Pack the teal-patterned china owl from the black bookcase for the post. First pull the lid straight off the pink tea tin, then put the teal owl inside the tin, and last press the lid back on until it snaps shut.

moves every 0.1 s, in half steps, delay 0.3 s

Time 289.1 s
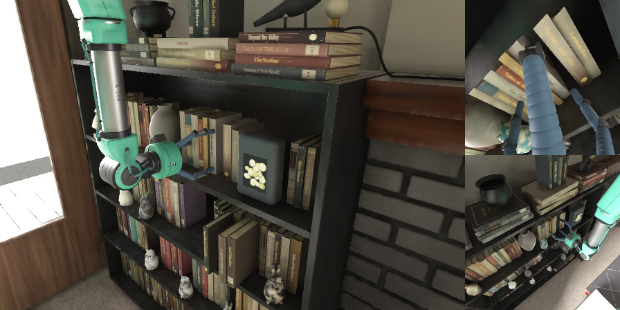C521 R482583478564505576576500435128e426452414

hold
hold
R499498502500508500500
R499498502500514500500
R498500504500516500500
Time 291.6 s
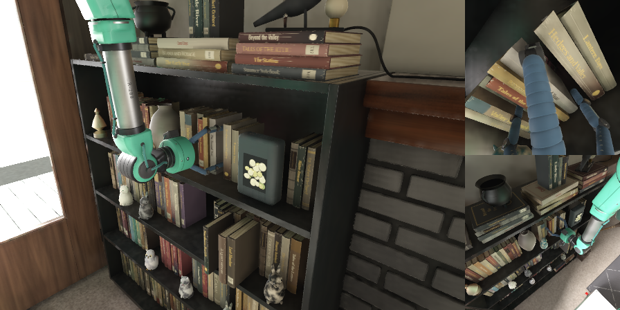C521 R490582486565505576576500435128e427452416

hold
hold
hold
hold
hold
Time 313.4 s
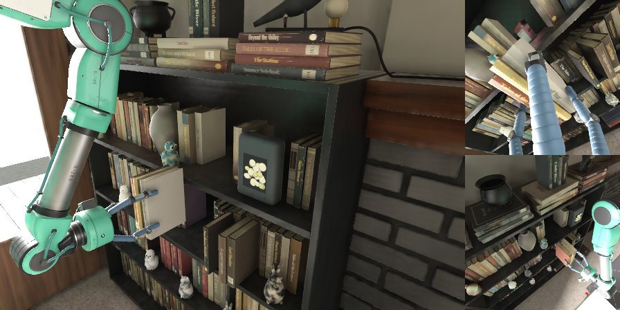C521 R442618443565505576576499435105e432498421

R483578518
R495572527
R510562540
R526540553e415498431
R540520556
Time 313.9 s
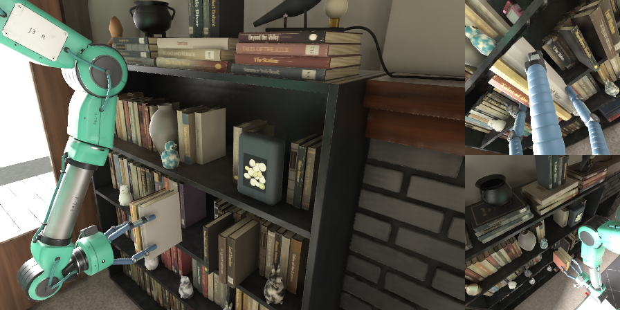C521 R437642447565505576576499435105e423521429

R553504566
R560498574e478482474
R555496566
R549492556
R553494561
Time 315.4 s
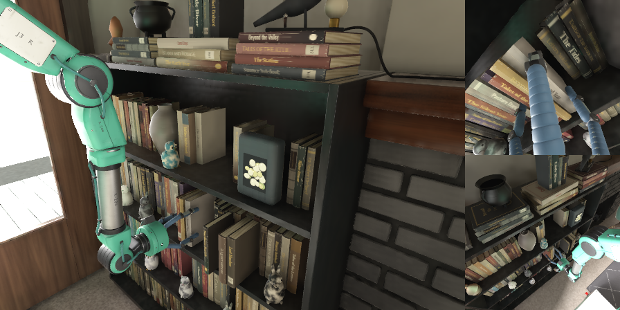C521 R466656485565506576576499435105e415524426

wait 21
R500500500497500501512
hold
hold
hold
R498502499499500502512
R499502497
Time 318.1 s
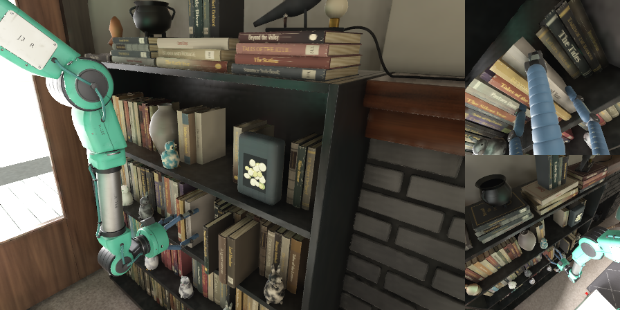C521 R465657485565505576576500435105e415526426

hold
R501500498
hold
R492498489
R479498475
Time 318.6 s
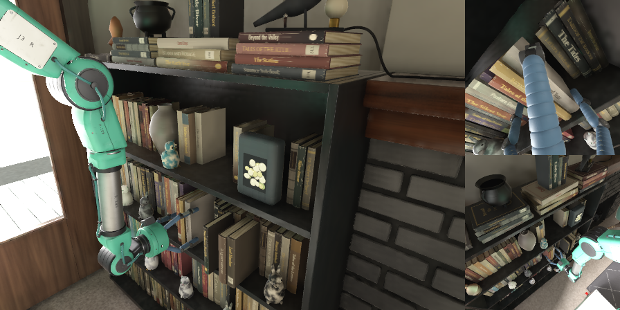C521 R466657485564505576576500435127e415525426

R473498467
R473496467
R472486464499500497500
R469474460497500496490
R470454454497498494500
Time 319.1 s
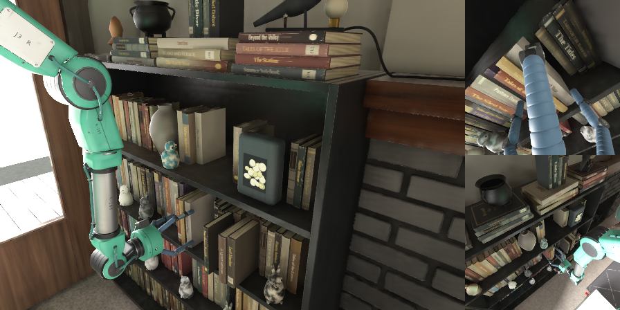C521 R462657481564506576576500435127e415525425

R472434448494494490500
R486416456491492488500
R505406471492492486500
R516402479490490485500
R520400481490490485500
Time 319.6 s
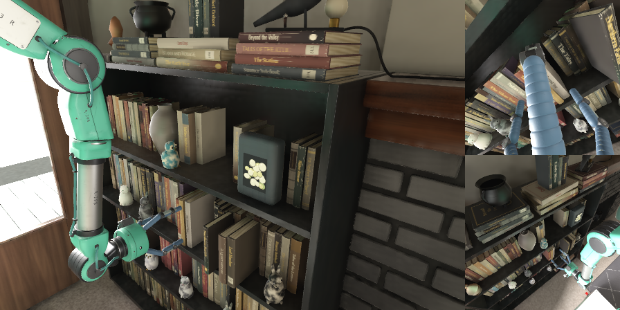C521 R453645467563507578578493438119e414515420

R521398482490490485500
R522398485490490485500
R523400483490490485500
R523400483490490485500
R523400483490490485500
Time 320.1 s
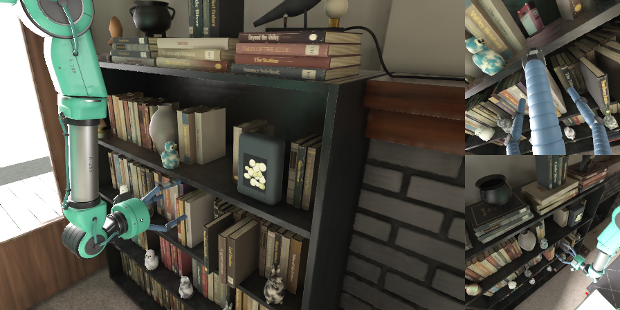C521 R458618461557508582581476446117e419488406

R522400485488490484500
R532410499490492485500
R544422520491492488500
R551448540491492491500e498454492
R555470553495494493500e507480513
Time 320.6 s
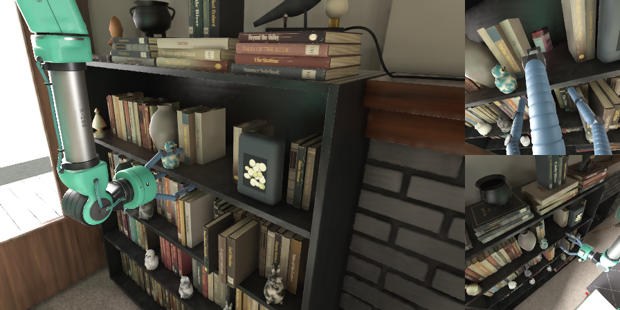C521 R463592457551510585581460457117e417459389

R554488559496498495500e509498521
R547496555496498498500e508502523
R537494545496498498500
R531498535
R518498521498500499500
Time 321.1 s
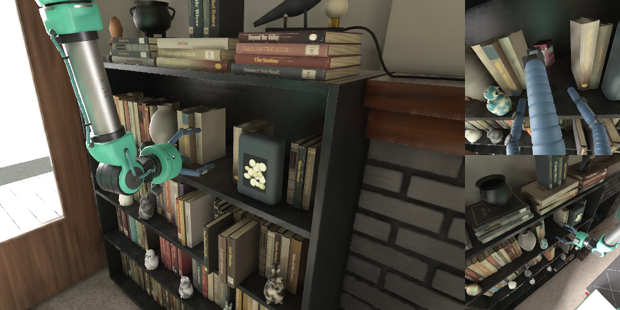C521 R477582469548512587579452463117e416449388

hold
hold
R500498500
hold
R514500517
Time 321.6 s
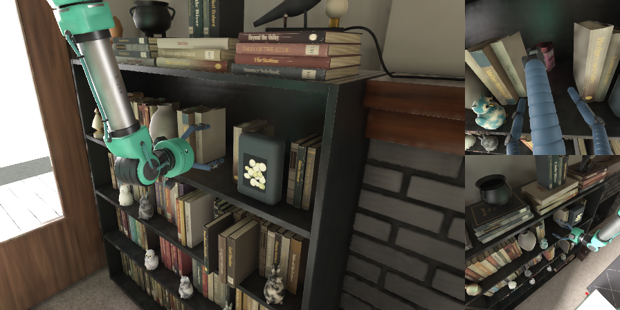C521 R483582476547513587579450465117e418450391

R533500539500498500500
R551500557500496500500
R558498564500496500510
R555500562500496500500
R551500557
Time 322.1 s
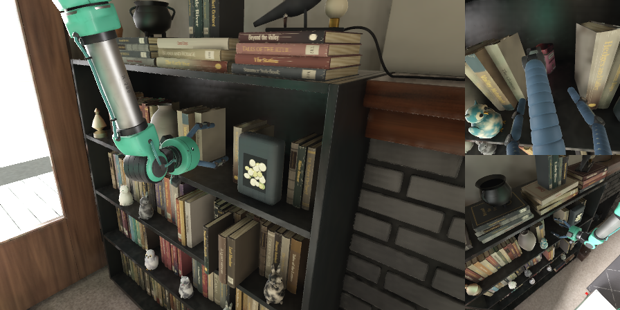C521 R486582480547513588579451465117e419451392

R545502552
R544500554498498499500
R542502553
R539500546
R531500540
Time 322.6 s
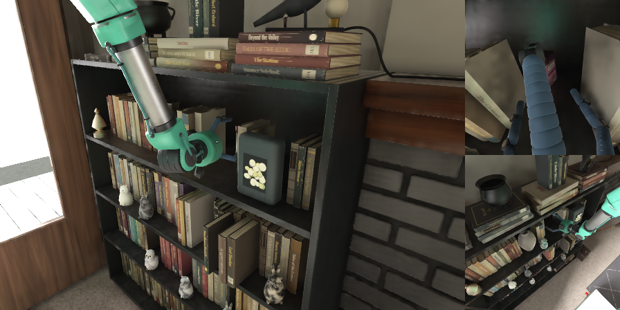C521 R502582497544512589580450467127e424457399

R525502534499500502500
R519500531
R516500529
R516500529500500500500
R516500529
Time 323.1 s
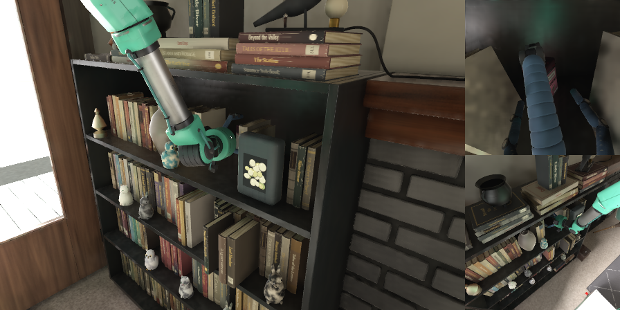C521 R511582509543513589581450468127e428462404

R517502527
R517502527
R510500519
R504498509
hold
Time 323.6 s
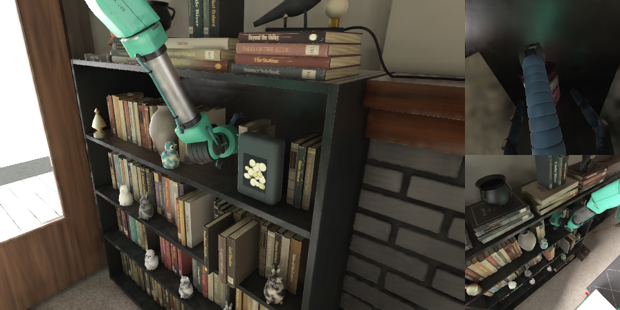C521 R515583517543513590581450468127e429465408

hold
hold
hold
R500500509
R501500519
R505498523
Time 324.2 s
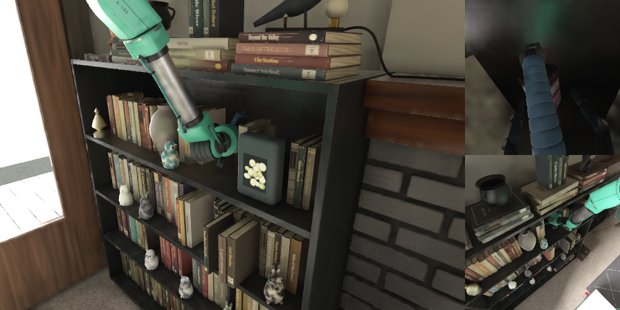C521 R516583519543513589581450468127e430466410

R506498522
R509498521
R509498521
R512500520
R508500518
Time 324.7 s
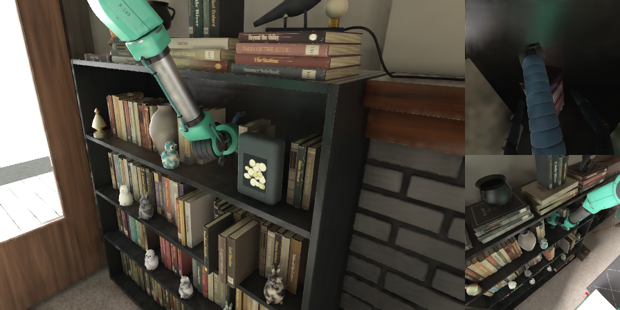C521 R517583523543513590581450468127e430468412

R505498512
hold
R500500500
R500502500500500500479
hold
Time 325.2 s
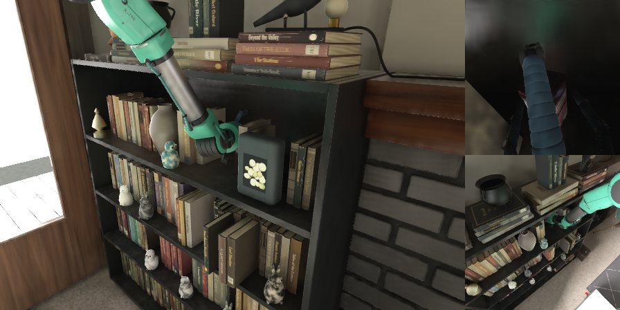C521 R520582529543513589581450468127e430470414

hold
hold
hold
hold
hold
